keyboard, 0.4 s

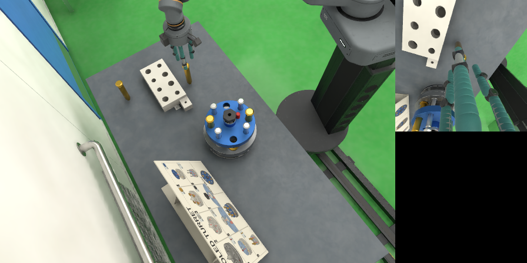R -158 955 779, 0 100 0, -8 0 100, 52. Base. Camera 1122, -10 90 42, 99 11 0

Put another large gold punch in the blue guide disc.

> a1 f22
